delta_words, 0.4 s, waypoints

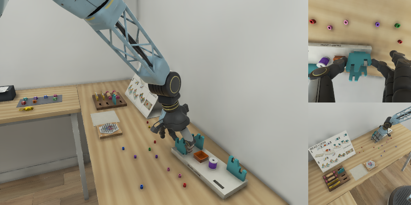R 119 455 660, 29 94 18, -53 0 85, 63, tips 0 -45 176, 30 94 177, 0 42 178, -30 102 174. Base. Camera 529, 1 40 92, 100 -2 0

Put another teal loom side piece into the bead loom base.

R left 1 down 16 tipaway 0 close 14t500524495i500500500m500465490r500506496 B500500500
